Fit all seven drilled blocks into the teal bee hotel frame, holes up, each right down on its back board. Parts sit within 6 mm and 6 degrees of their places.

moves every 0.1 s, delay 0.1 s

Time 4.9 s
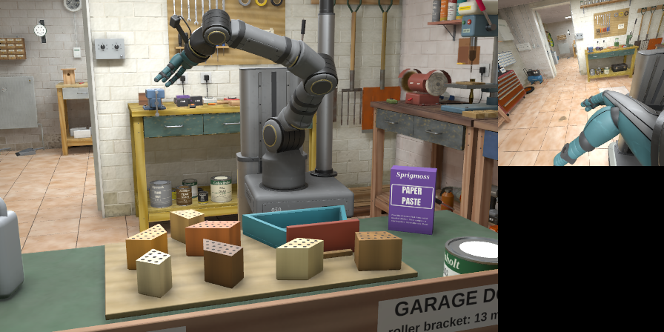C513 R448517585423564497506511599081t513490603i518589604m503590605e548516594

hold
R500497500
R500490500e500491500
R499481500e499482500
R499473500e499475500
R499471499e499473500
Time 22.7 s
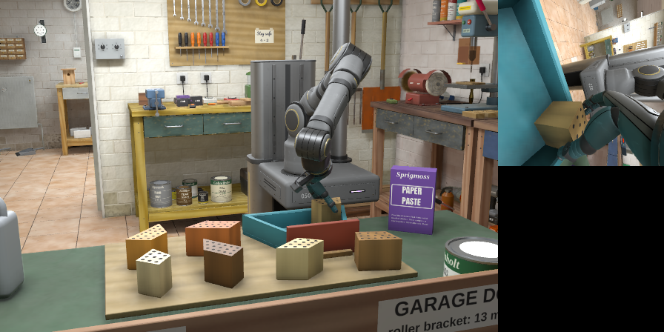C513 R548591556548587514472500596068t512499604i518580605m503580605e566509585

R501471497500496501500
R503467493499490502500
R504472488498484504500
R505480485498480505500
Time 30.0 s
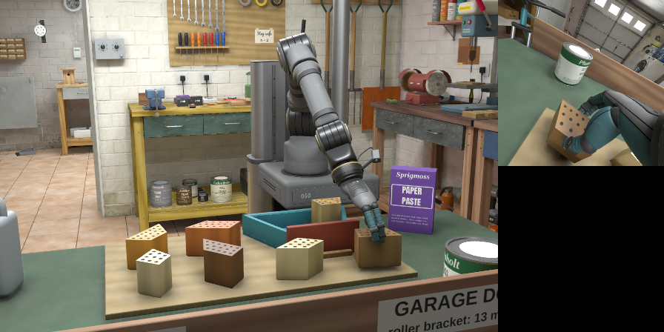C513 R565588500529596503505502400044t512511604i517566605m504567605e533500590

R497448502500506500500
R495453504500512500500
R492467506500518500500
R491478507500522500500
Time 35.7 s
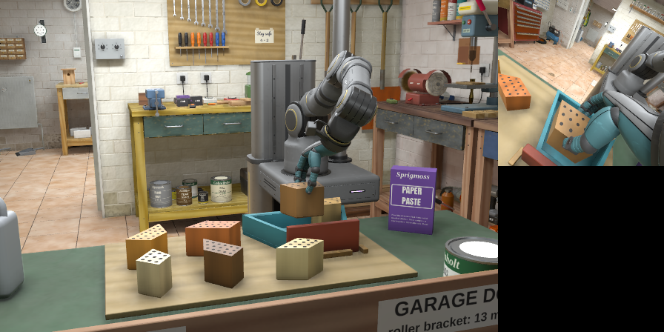C513 R531572524472595491474502597044t512511604i518566605m503567605e564514580

R500506500
R499507500
R499507500
R499507500t503522496
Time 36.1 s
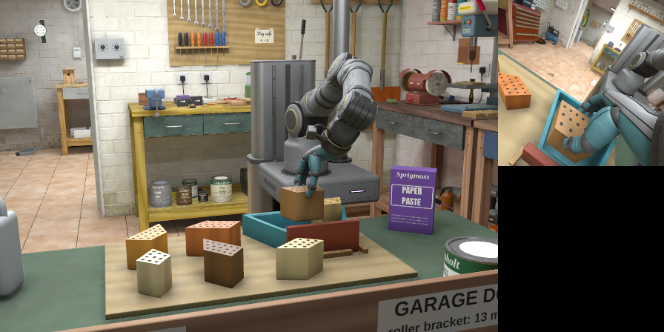C513 R531574524471595491474502597044t512511604i518566605m503567605e564515580

R500507500
R500507500
R500507500
R500506500
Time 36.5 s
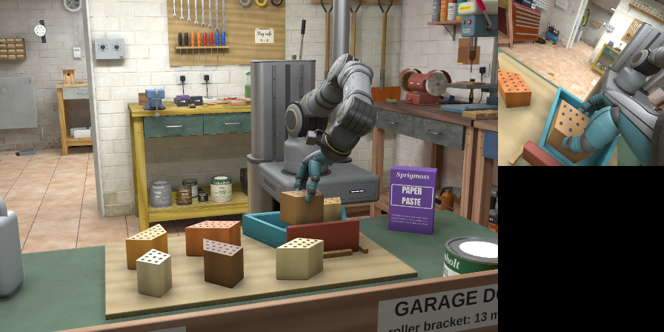C513 R531577524471595491474501597044t513511604i518566605m503567605e564516580

R499506500
R499507500
R499507500
R500507500
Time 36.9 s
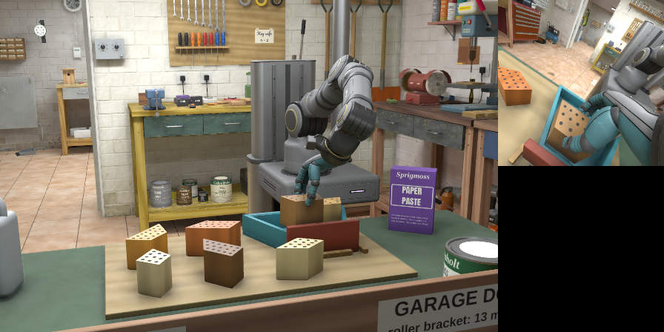C513 R531579524471595491474502597044t513511604i518566605m503567605e564517579

R500507500
R500507501t501522496
R500507501
R500507500
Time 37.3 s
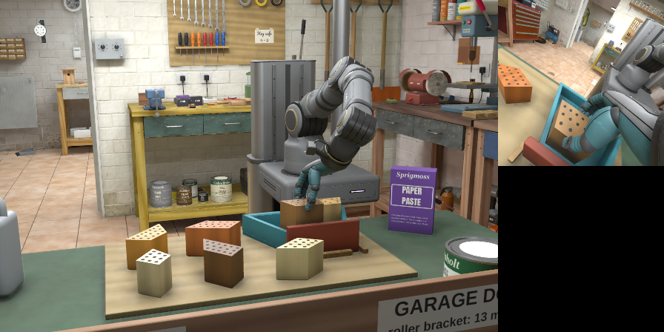C513 R531582524471595491474501597044t513511604i518566605m503567605e565518579

R500507500
R499507500
R499507500
R499507500
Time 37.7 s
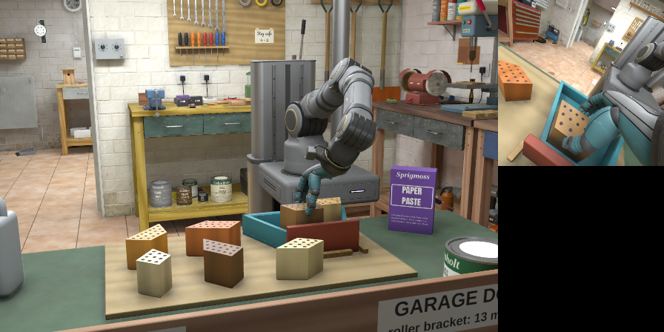C513 R531584524471595491474502597044t513511604i518566605m503567605e565519578

R500507499
R499507499
R499507499
R499506499
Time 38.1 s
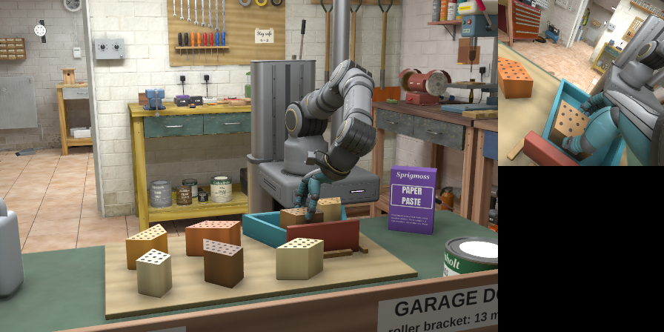C513 R531587524471595491474501597044t513511604i518566605m503567605e565520578

hold
R499502500
hold
hold
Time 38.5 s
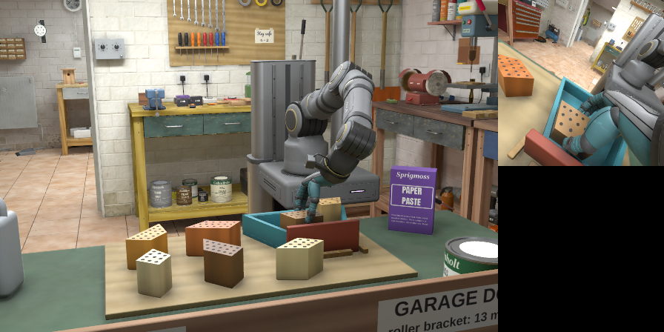C513 R531588524471595491474502597044t512511604i518566605m503567605e565520577

hold
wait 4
R499499499
hold
hold
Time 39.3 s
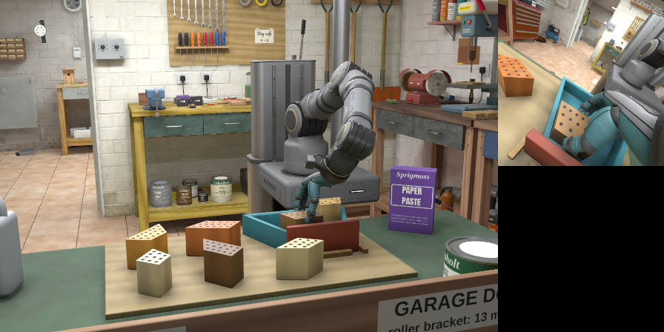C513 R531588524471595491474502597044t512511604i518566605m503567605e565520577

R500499500
hold
Rt501516498i500489498m500494499
Rt500506500i500496500m500498500
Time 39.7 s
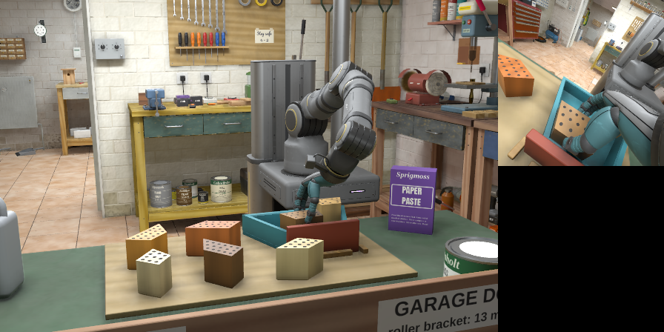C513 R531588524471595491474501597044t512511604i518566605m503567605e565520577

Rt500499500i500501500m500501500
Rt500499500i500502500
Rt500499500i500502500m500502500
R499499500t500498500i500502500m500502500
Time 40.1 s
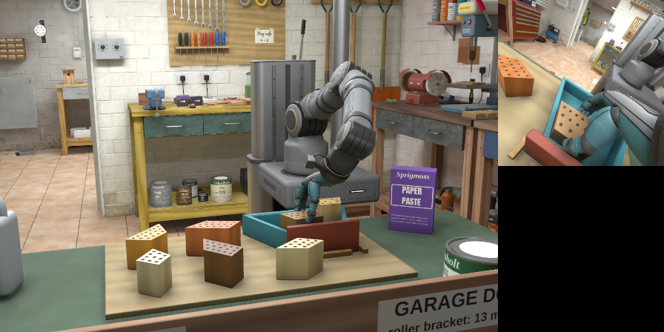C513 R531588524471595491474502597048t512508605i518569605m503569605e565520577

Rt500495500i500505500m500506500
Rt501490500i500510500m500511500
Rt501490500i500509500m500509500
Rt501490499
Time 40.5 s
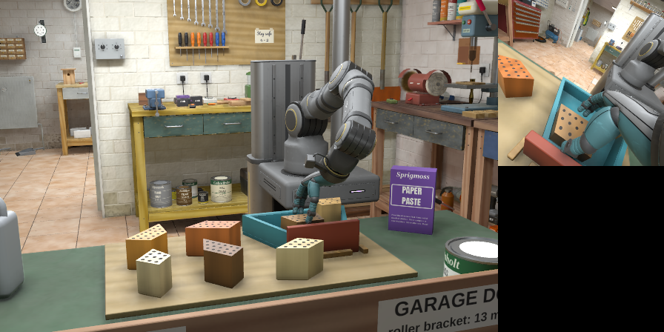C513 R531588524471595491474501597061t512504605i518577606m503578605e565520577

Rt501491499
Rt501490499
Rt501490499
R500499498t501489498
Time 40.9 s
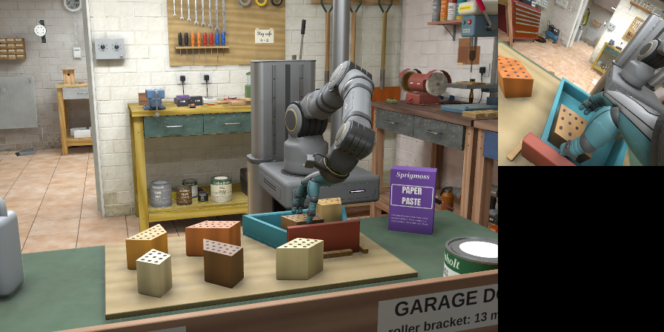C513 R531587525471595491475501597064t512503605i518579606m503580605e565520577

R500496498
R500487497500499500500t502488498
R500478494500498501500t501488498
R499476486499493503500t500498499
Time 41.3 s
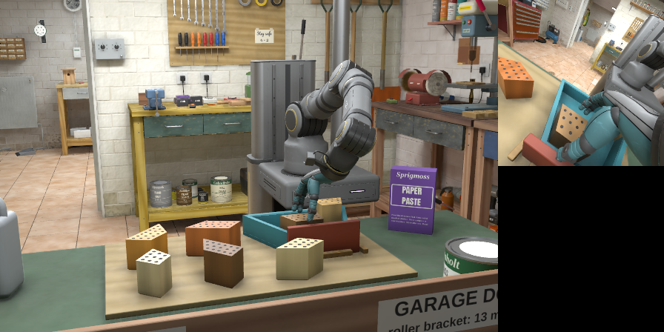C513 R531584524471595491474501596074t514493604i518579606m503580605e565519578

R497480476498487506500t499505501
R496488468497482508500t499507501
R496495463496480509500
R496499461496479509500
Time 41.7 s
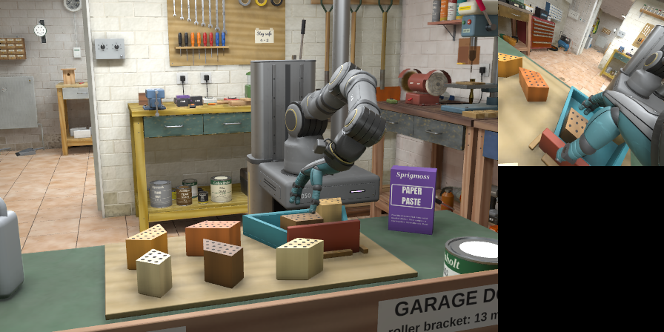C513 R530579514466592483458501591069t513498604i518579606m503580605e565522576

R496501461495479509500
R496501461494478509500
R496502462493478509500
R496503464493479508500
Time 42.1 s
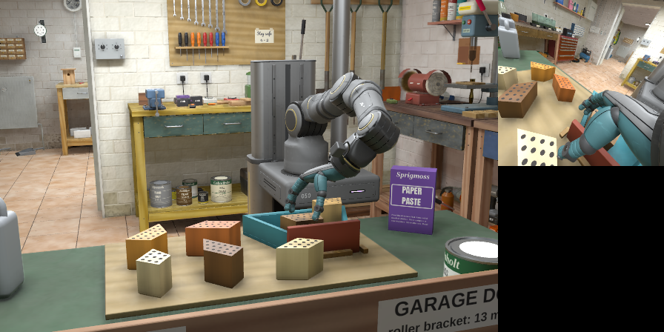C513 R528579501463587469437500578068t513499604i518579606m503580605e565528574

R496506467494482507500
R496511474495486505500
R497516481496490504500
R498515489
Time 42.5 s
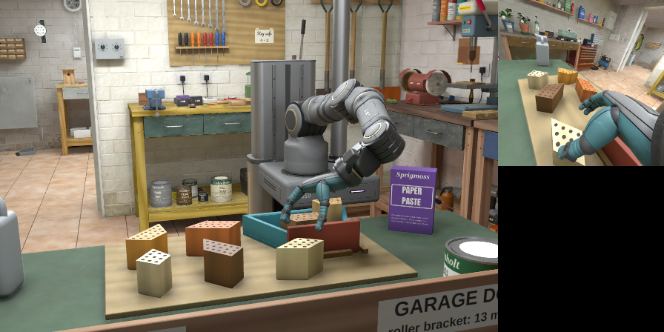C513 R527583492463583458424500566068t513499604i518579606m503580605e566532573

R499513495499497501500
R500509498
R500506500
R500504500
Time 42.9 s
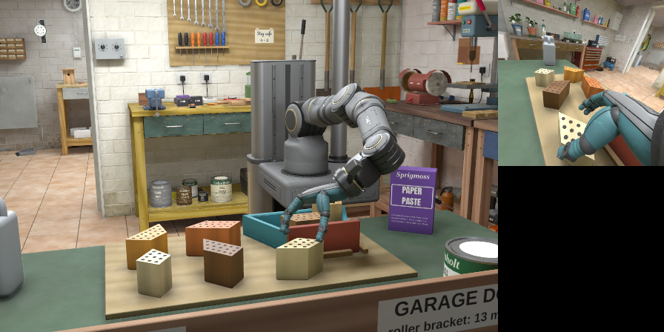C513 R527586490463582456423500564068t513499604i518579606m503580605e566534573

hold
hold
hold
R499505500t500503500i500498500m500497500
R499510500499499500500t500505500i500496500m500495500
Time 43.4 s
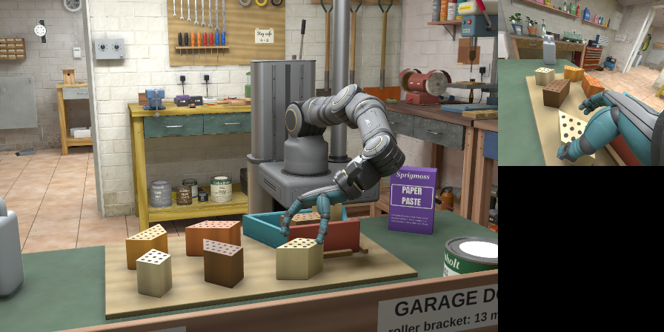C513 R527587490464582456423500564068t513499604i518579606m503580605e566534573

R499515500t500505500m500495500
R499517500t500505500i500496500m500495500
R499514500t500505500i500496500m500495500
R499511500t500505500i500496500m500495500
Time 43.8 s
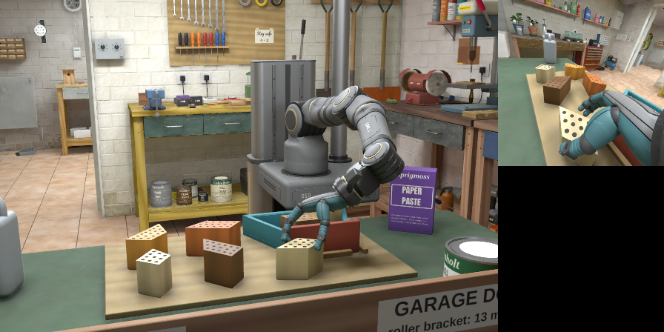C513 R527592490464582455422500563057t513505604i518574606m503574605e567536572

Rt500505500i500496500m500495500
Rt500505500i500496500m500495500
Rt500504500i500496500m500495500
Rt500499500i500495500m501500500
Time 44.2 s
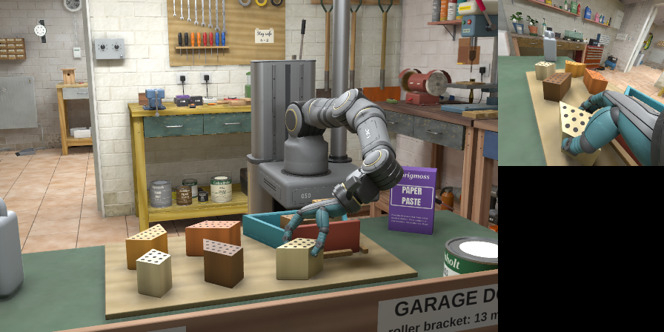C513 R527594490464582455422500563047t513510604i518569606m503568605e567537572

Ri500495500m500501500
Rt500504500i500498500m500499500
Rt500513499i499495499m500495499
Rt501521497i499490498m500493499
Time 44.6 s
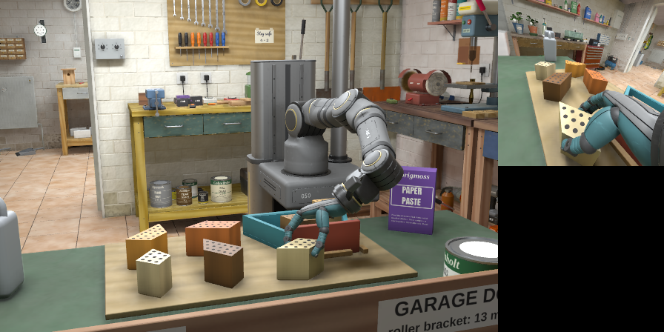C513 R527594490464582455422500563046t513510605i518567606m503568605e567537572

R500498500t501522496i499487498m500493498
R500495501t501522496i500486498m500491498
R499487501
R499476500
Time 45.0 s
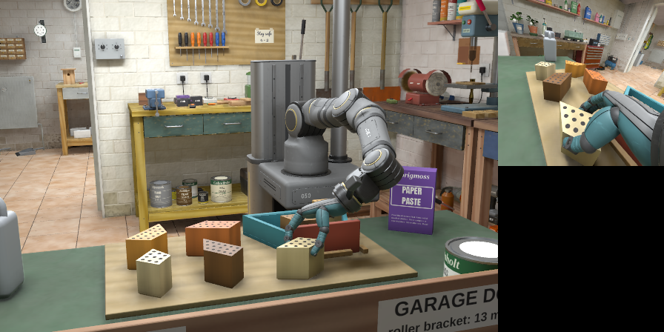C513 R527592490464582455422500563044t512511604i518567605m503567605e567536572

R499461500
R499448501500499500500
R498445505500494500500
R496451511500487500500
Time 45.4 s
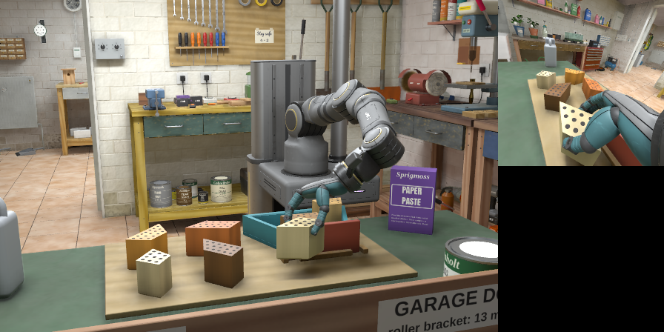C513 R527578490465582454421500561044t512511604i518567605m503567605e567528575

R495466516500481500500
R494479519500478500500
R493490520501476500500
R493496520501475500500
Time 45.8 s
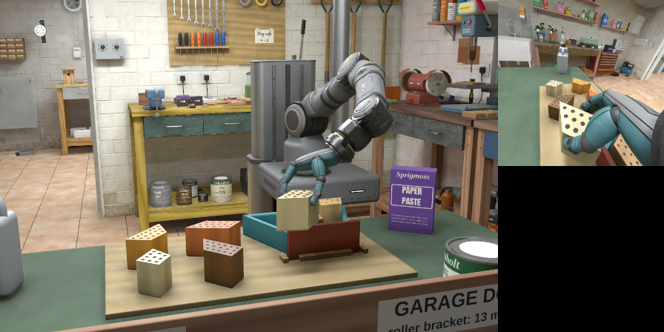C513 R525569495476582447409500542044t512511604i518567605m503567605e571512586

R493499520500475500500
R493500520500475500500
R493501520500475500500
R494501520501475500500
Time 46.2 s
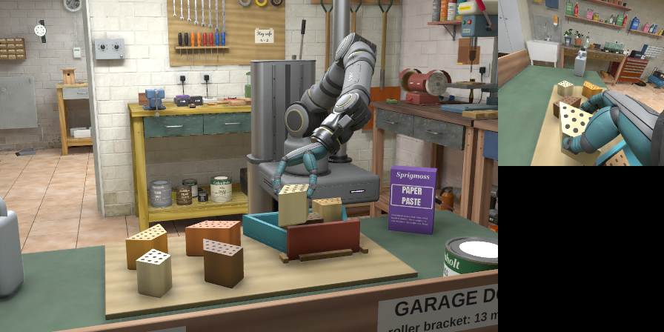C513 R524569502492582443401500514044t512511604i518567605m503567605e570501597

R493500520501475500500
R493500519500476500500
R493500519500476500500
R494500518500475500500t503522496
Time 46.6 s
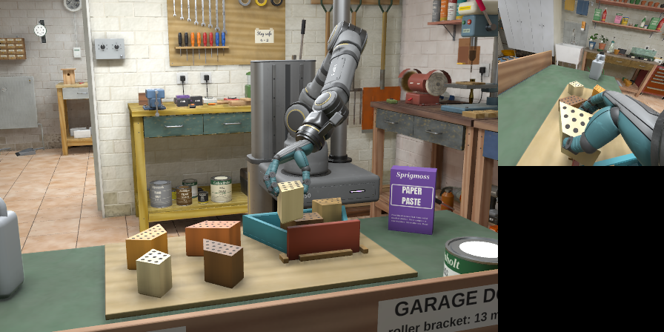C513 R522569508508582443401500486044t512511604i518567605m503567605e566494605

R494500518500475499500
R493500519500475499500
R493500518500475500500
R493501518500475500500
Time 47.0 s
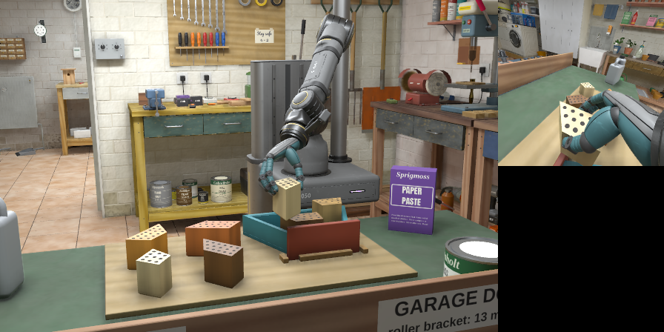C513 R521569514524582447409500459044t513511605i518567605m503567605e558488612

R493500517500475500500e462489516
R493499517500475500500
R494499518500475500500
R495499518500475500500
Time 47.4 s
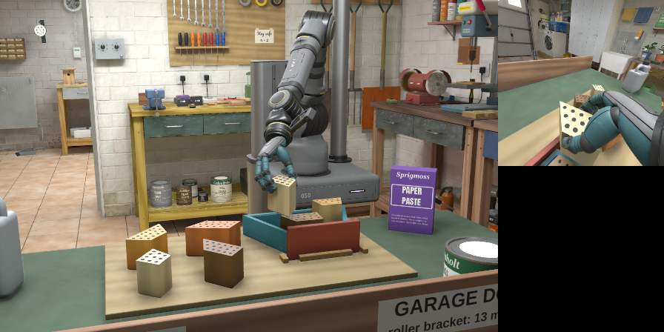C513 R519569520537582456424500435044t514511605i518567605m503567605e547485616

R495500518500475500500
R494500518501475500500
R494501518501475500500
R494500517501475500500
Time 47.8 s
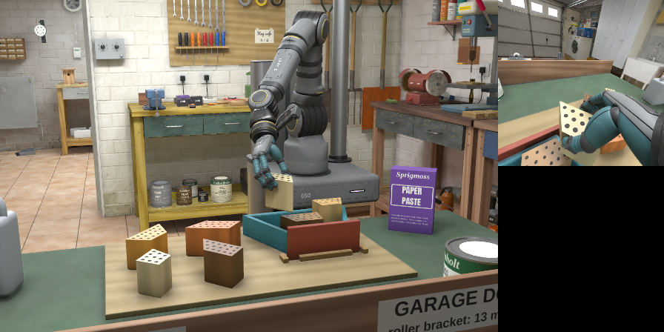C513 R518569526548582468445500416044t514511605i518567605m503567605e544486615

R494500517500475499500
R494500516500475499500
R494500517500475499500t500522496
R495500516500475500500
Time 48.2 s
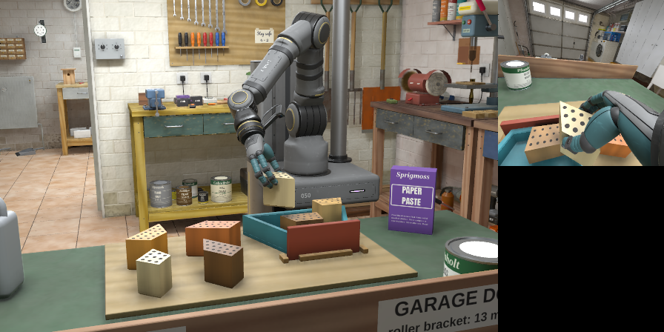C513 R516569532555582483471500404044t513511605i518567605m503567605e543488609

R495500516500475500500
R495500516500475500500
R496501516500475500500
R496503516500476500500
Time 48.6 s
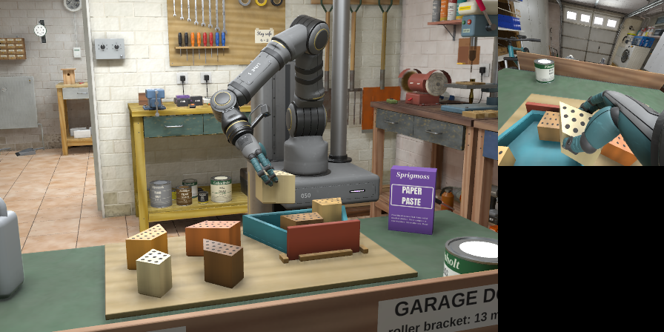C513 R515569538557582499499500400044t512511605i518566605m503567605e541491601

R496506515500478499500
R496511513500480499500
R497517510500485500500
R498522506500490500500
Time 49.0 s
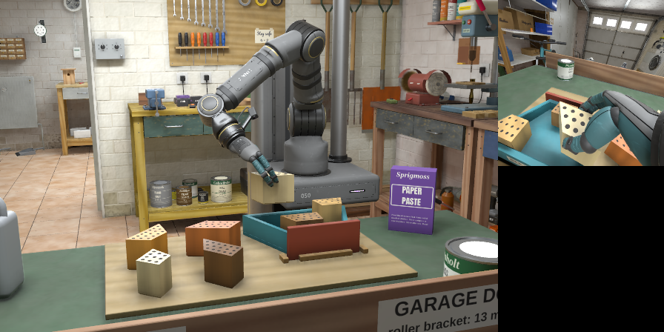C513 R513572543556582512522500402044t512511605i518566605m503567605e537496595

R500521503
R500517501
R500511500500499500500
R500506500
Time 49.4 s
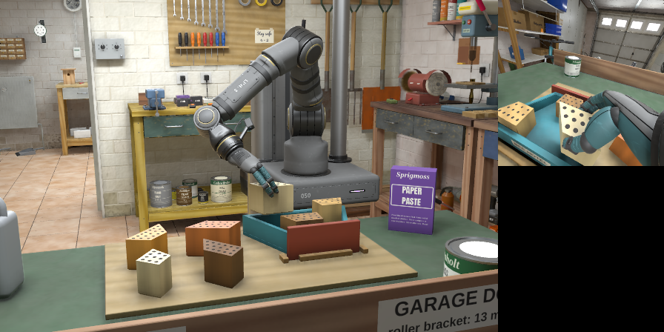C513 R513578544556582515526500404044t512511605i518566605m503567605e536499591

R500503500
hold
hold
hold
hold
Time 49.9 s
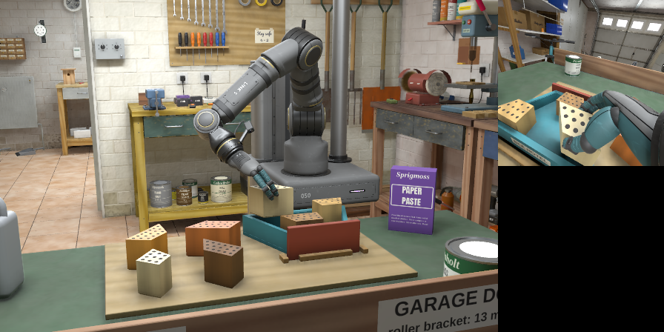C513 R513579544556582515527500404044t512511605i518566605m503567605e536499591

R502499500501500501500
R503500501
R503502501
R502504500t502522496m500492499
R501506500
